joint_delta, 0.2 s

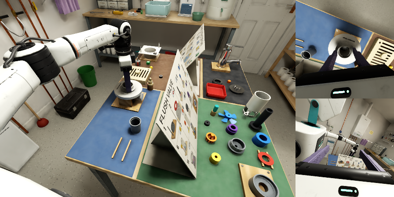R joints 22 44 41 131 -45 86 -27, 271 -199 453, 19 98 -7, 95 -16 27, 128. L joints 86 33 -83 50 -96 91 141, 615 322 106, 0 0 -100, 83 56 0, 66. Torso joints 372. Base. Camera 147 30 524, 68 27 -69, 37 -93 0

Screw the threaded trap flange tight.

L498499506500495503740500 B500500500
